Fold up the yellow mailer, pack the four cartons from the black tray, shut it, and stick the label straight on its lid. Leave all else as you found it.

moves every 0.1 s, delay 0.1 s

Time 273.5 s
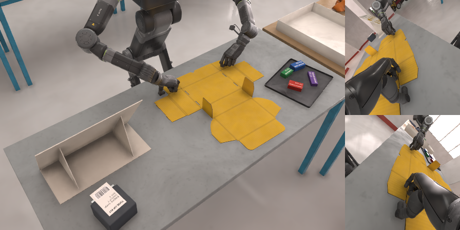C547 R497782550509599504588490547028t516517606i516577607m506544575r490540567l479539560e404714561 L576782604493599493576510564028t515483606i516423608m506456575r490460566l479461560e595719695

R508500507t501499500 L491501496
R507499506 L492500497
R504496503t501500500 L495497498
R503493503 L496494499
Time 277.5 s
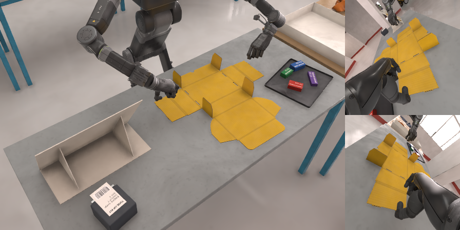C547 R494763517510599505592489539028t516516607i516577607m506543574r490540567l479539560e410706552 L608763595492599492569511572028t516483607i516423608m506457574r490460566l479461560e602712685

R497549496 L505549501e491514487
R499538501499500500500 L499538501
R499524502 L499524501
R500511501 L498511501
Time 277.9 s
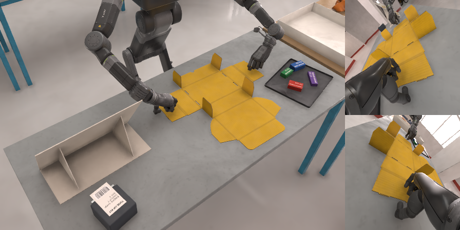C547 R493779515510599505592489538028t516516607i516577607m506543574r490540567l479539560e417713554 L610779595492599492569511572028t516483607i516423608m506457574r490460566l479461560e599717680

L499504501
hold
Rt501500500
hold
R501501502 L497502500
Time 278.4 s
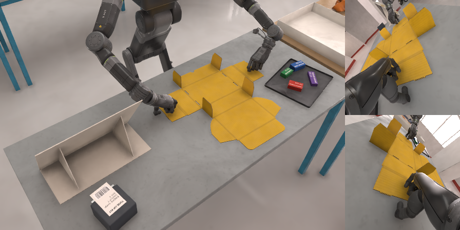C547 R493782515510599504592490538028t516517607i516577607m506543574r490540567l479539560e418714554 L610782595493599492569510572028t516483606i516423608m506457574r490460566l479461560e598718679

R504501505 L495502498t500501500
R507501507 L492502497
R508501508t499500500 L491501496
R507499507 L492500497
